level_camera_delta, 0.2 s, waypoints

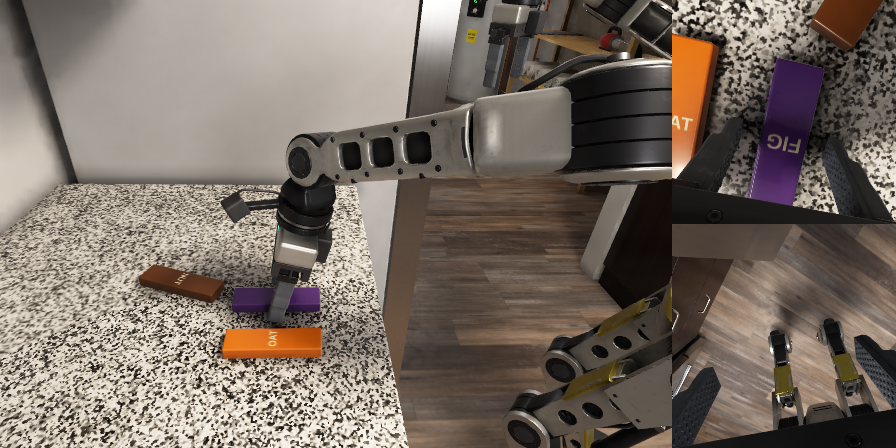R 323 175 841, 0 100 0, 67 0 74, 110. L -67 398 460, -26 97 -1, -5 0 100, 66. Camera 416, 2 52 85, 100 -3 0

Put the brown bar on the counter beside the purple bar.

L500479499499506507500
